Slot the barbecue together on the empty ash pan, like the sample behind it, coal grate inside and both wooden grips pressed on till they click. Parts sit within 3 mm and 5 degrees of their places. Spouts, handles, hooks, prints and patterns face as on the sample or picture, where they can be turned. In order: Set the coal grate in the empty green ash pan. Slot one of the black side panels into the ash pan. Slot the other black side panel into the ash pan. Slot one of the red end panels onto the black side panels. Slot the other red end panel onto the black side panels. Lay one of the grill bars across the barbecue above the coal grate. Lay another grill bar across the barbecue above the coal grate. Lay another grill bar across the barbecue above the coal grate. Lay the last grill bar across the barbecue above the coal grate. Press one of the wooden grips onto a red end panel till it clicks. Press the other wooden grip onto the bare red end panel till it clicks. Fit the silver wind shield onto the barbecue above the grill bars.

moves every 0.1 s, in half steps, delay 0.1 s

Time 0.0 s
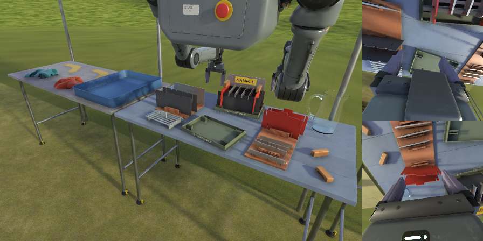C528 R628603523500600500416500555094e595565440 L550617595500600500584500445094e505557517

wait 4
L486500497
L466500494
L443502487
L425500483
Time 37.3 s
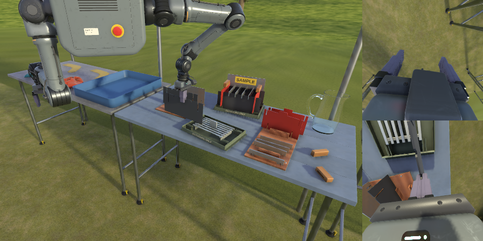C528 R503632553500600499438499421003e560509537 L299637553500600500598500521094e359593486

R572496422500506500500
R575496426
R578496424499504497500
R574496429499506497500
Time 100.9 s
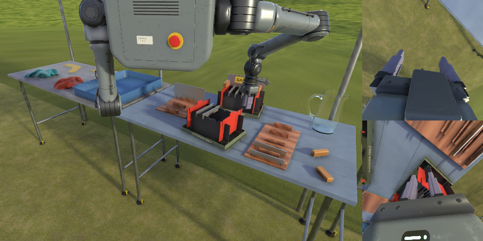C528 R592629531499600500511500401030e626519479 L394637546500600500599500484094e424594462

R555500439500536500500
R546500430498536499500
R540500421498536499500
R535500417500536500500
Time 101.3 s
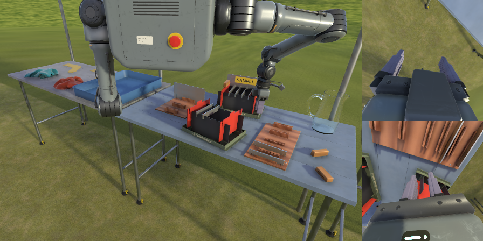C528 R603629516500600499484499401030e630518462 L393637546500600500599500484094e424594462

R534500415500536500500
R532502416500536500500
R530504421500538500500
R526510431500538500500
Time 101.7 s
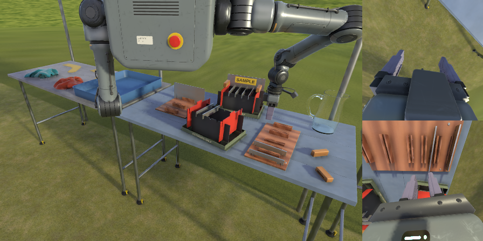C528 R610629498499600500457500410030e631514443 L393637546500600500599500484094e424594462

R523520445500534500500
R521542450500524500500
R520564452500512500500
R513580466500504500500
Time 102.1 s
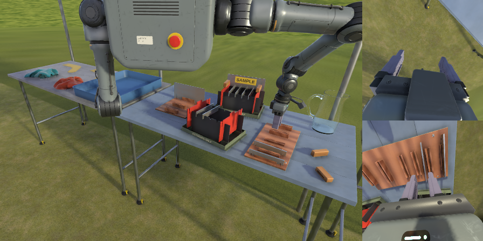C528 R615638486499600500441500420030e630513438 L394637546500600500599500484094e424594462

R506586485
R500570496
R499548497
R500524500
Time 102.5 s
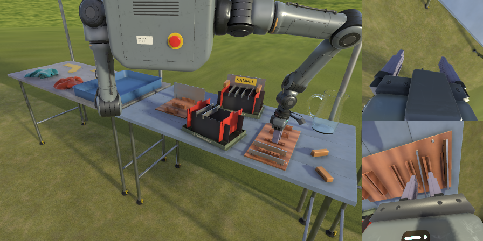C528 R615653484499600500440499420030e631519447 L393637546500600500599500484094e424594462

hold
hold
hold
R495508509499502497500
R487520517
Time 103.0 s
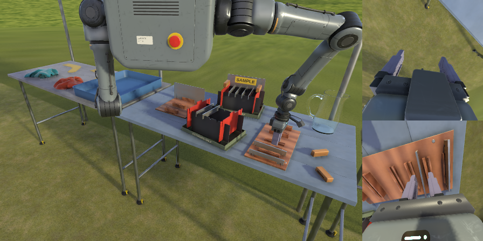C528 R615654484500600500440500420030e630521449 L394637546500600500599500484094e424594462

R486534520
R491542514500500500470
R495538507
R497530501
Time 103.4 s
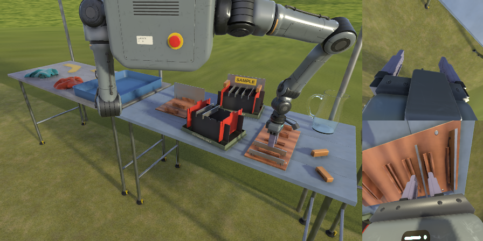C528 R613662487500600499439500420030e629527456 L393637546500600500599500484094e424594462

R500516500
R500504500
hold
hold
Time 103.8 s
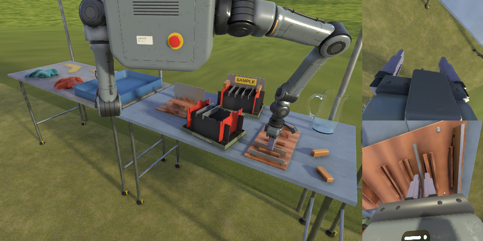C528 R613665488500600500439500420004e629528458 L394637546500600500599500484094e424594462

hold
hold
R500482500
R497464501
R493448506500492500500
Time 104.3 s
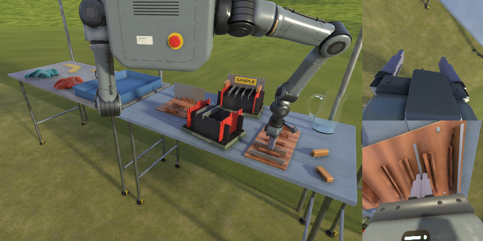C528 R612662488500600500439500420004e630526455 L393637546500600500599500484094e424594462

R484436513500480500500
R475428521500472500500
R470424523500466500500
R469422525500464500500
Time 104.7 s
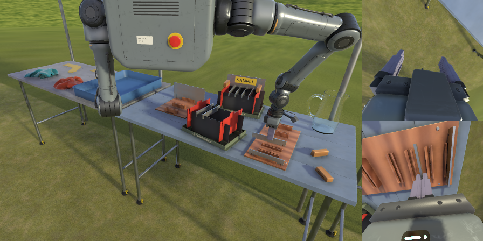C528 R608648491501600500453500412004e631519449 L393637546500600500599500484094e424594462

R469424525498464499500
R467430526498464499500
R463434529500464500500
R459444529499464502500
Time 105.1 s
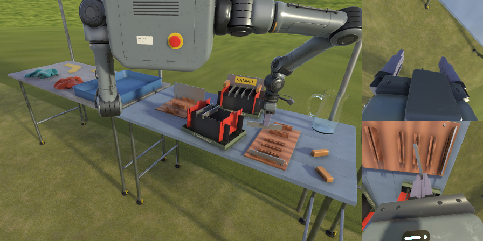C528 R601632496501600500479500402004e631516447 L393637546500600500599500484094e424594462

R456454532499464502500
R448464540500464500500e499502553
R443472545500464500500
R437482549500464500500
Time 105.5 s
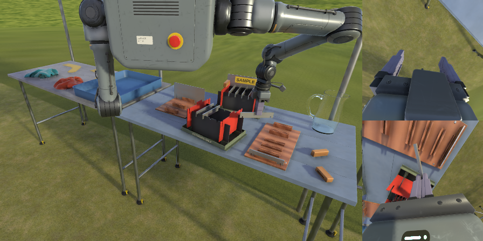C528 R591622504501600500507500400004e631516457 L393637546500600500599500484094e424594462

R433494547500464500500
R432498551500464500500
R432500551499464502500e473510595
R437502549499464502500
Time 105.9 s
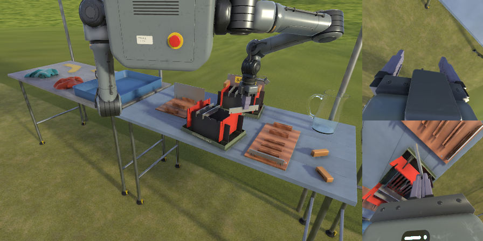C528 R576621515501600500534500406004e626519477 L393637546500600500599500484094e424594461

R439506548500464500500
R434516550500464500500
R429524552500466500500
R432526549500466500500
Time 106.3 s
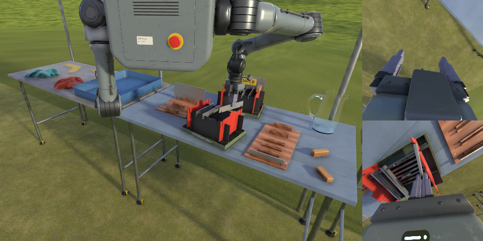C528 R561623526501600500559499419004e617523495 L393637546500600500599500484094e424594462

R443526545502468501500
R463524529502478501500
R482522514500490500500
R494514504
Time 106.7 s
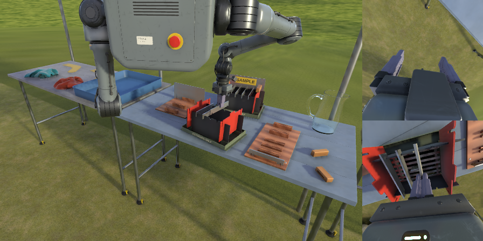C528 R551629533501600500574500432004e609527505 L393637546500600500599500484094e424594462

hold
hold
R500498500
hold
R498506499
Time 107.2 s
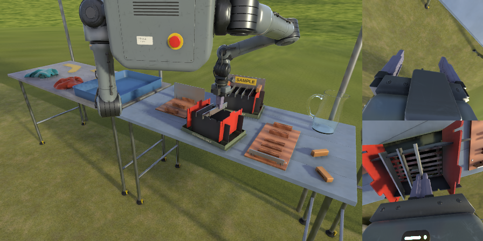C528 R550630534501600500574499433004e608528505 L393637546500600500599500484094e424594462

R498514499499498502500
R499518497
R501516498e497502501
R500514500
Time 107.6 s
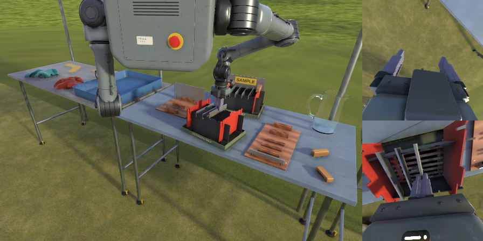C528 R550634533500600499574500433004e608529505 L393637546500600500599500484094e424594462

R499512502
R500512500
R500512500
R500514500
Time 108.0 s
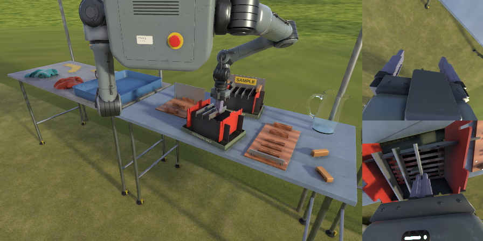C528 R550637534500600500574500433004e607531505 L393637546500600500599500484094e424594462

R500512500
R500506500
hold
hold
R500500500500500500512
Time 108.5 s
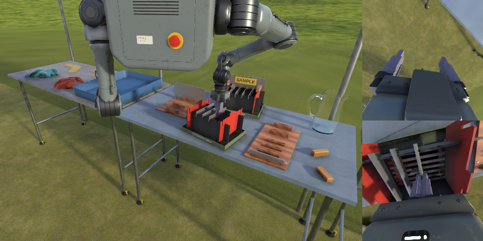C528 R550639534500600500574500433004e607531505 L393637546500600500599500484094e424594462

hold
hold
hold
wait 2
R500490500
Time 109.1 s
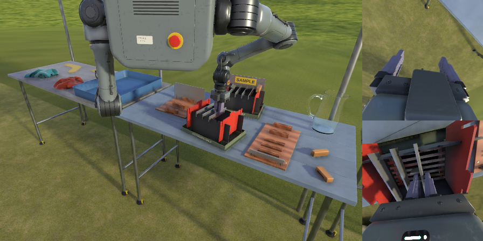C528 R550639534500600500574500433016e607532505 L393637546500600500599500484094e424594462

R500474500
R503452497500500500514
R511432489500502500500
R519438477500510500500
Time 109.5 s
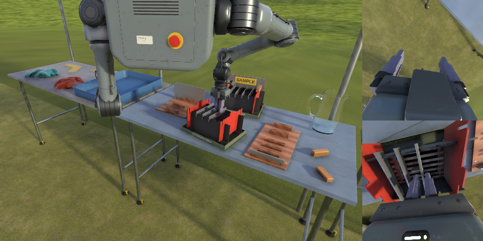C528 R550631533500600500574500433016e610527504 L393637546500600500599500484094e424594462

R531468463500524500500
R541494449500534500500
R546502440498538499500
R549502437497538501500e541490432
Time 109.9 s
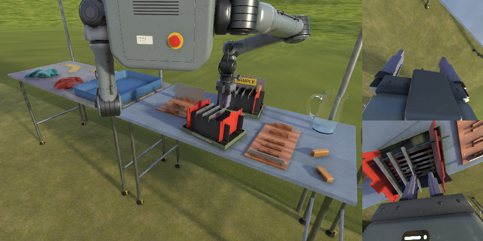C528 R559624522500600500557500418030e618524492 L394637546500600500599500484094e424594462

R551500438499536502500e539486425
R551500438500536500500
R549500437500538500500
R550500435500538500500
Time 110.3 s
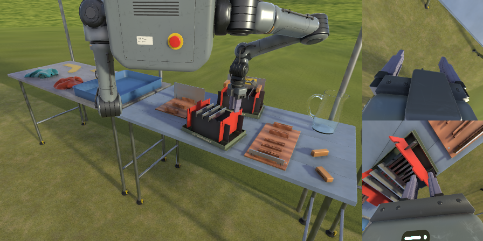C528 R570624509500600500531500405030e627522475 L393637546500600500599500484094e424594462

R552500436500536500500
R551502438500536500500
R549502437500536500500
R549500437498536499500
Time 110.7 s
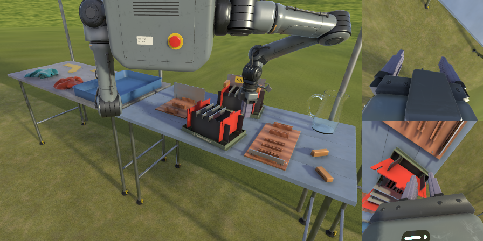C528 R582625495500600500504500400030e631518453 L393637546500600500599500484094e424594462

R551500438500538500500
R551500438500538500500
R550500435500536500500
R545502442500536500500
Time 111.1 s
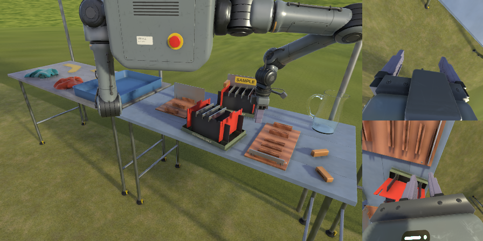C528 R591625483500600500479500402030e630511433 L394637546500600500599500484094e424594462

R540506451500536500500
R534512460500536500500
R531520463500534500500e488490463
R529540464500524500500e496500483
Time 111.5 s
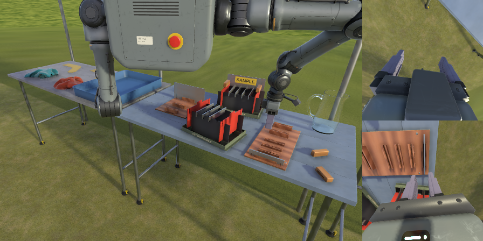C528 R600627472500600500453500412030e626507422 L394637546500600500599500484094e424594462

R528568466
R523588474500502500500
R511596487
R501584496
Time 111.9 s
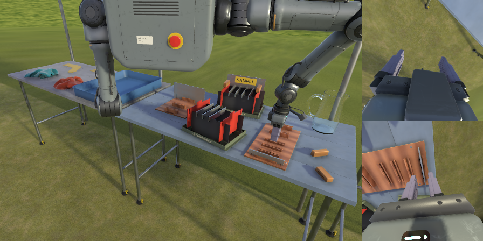C528 R606645466499600500446500416030e629512431 L394637546500600500599500484094e424594462

R498560499
R498534499500502500500
R500514500
hold
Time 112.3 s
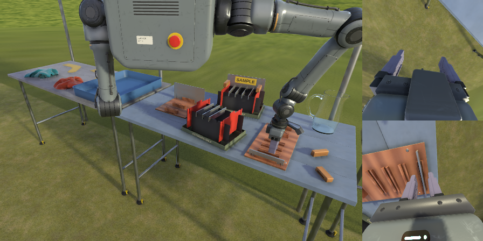C528 R605654466499600500445500416030e630517440 L393637546500600500599500484094e424594462

hold
hold
R493508508
R487520517499500497500
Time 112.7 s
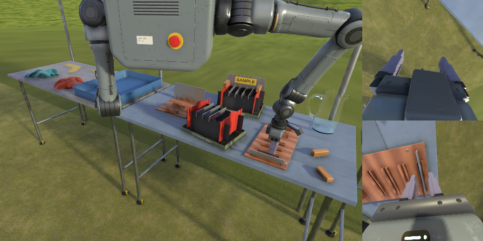C528 R605655466499600500445500416030e630518441 L394637546500600500599500484094e424594462

R485534518
R489542513501500498470e496538533
R494540504
R496530499
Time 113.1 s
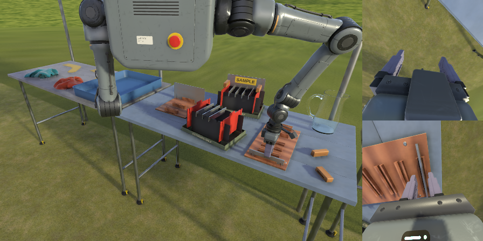C528 R602663469501600500445500416030e630525449 L393637546500600500599500484094e424594462

R500516504
hold
hold
R501500498
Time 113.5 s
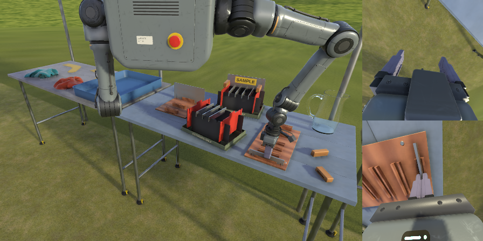C528 R602665469501600500445501416004e629527450 L393637546500600500599500484094e424594462

hold
hold
R500482500
R500462500
R502434501
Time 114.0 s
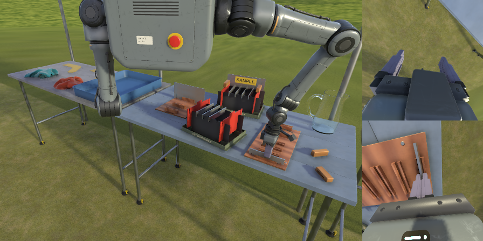C528 R602661469501600500445501416004e630524447 L393637546500600500599500484094e424594462

R500412500
R500400500
R499398502499498502500
R493396508
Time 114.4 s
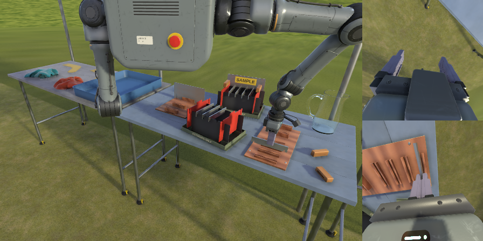C528 R602640469501600500446500416004e629510432 L393637546500600500599500484094e424594462

R487402517500498500500
R479424526498490499500
R474448535498480499500
R471470536500472500500
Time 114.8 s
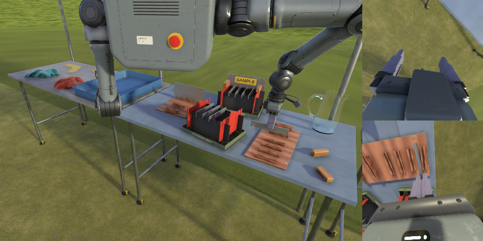C528 R597622476501600500455500411004e628505426 L393637546500600500599500484094e424594462

R474484535500466500500
R471492538500464500500
R466494545499464502500
R462498550499464502500
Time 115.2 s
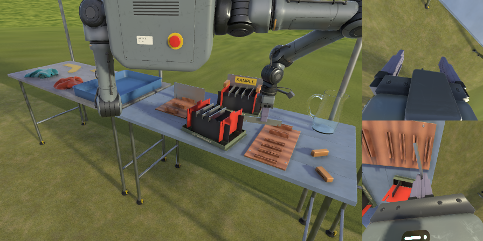C528 R590621484500600500481500402004e630510435 L393637546500600500599500484094e424594462

R461500552500464500500
R459500551500464500500
R459498551500464500500
R461498552500464500500
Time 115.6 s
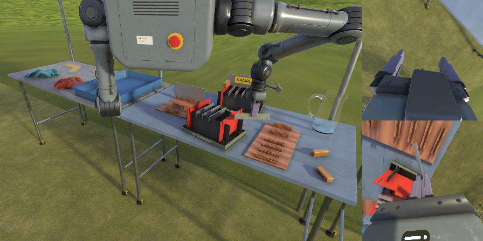C528 R583621494501600500505500400004e631518450 L393637546500600500599500484094e424594462

R461500552500464500500e493524576
R459500551500464500500
R461500554502464501500
R459500551500464500500
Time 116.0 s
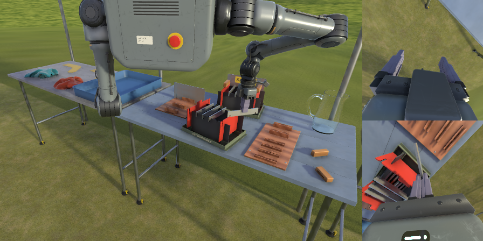C528 R574621505501600500533500406004e629523466 L393637546500600500599500484094e424594461

R459498551500464500500
R461498552500464500500
R461500552500464500500
R459500551500464500500e473504567
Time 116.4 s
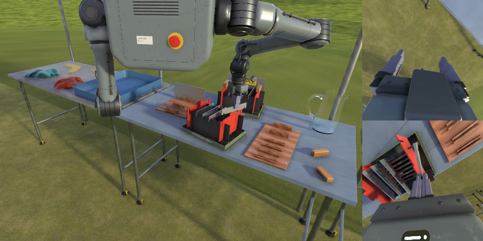C528 R565621517501600500558500418004e623527481 L394637546500600500599500484094e424594461

R463502548500464500500e470490568
R473518539500472500500e474498552
R479536526502482501500e480514531
R489542513502490501500
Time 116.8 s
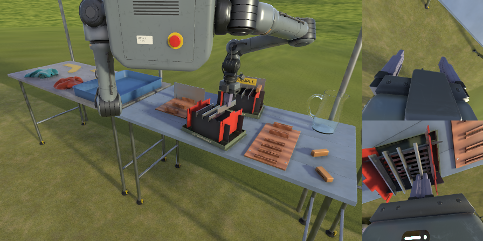C528 R558625525501600500574500432004e617528493 L393637546500600500599500484094e424594462

R497536503
R502522501
hold
R500500500
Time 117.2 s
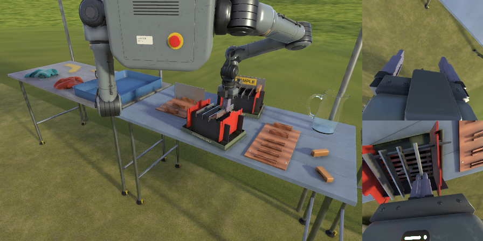C528 R558630526500600501575500434004e616530493 L393637546500600500599500484094e424594462

hold
hold
R500508500497500501500
R500516500
R500518500
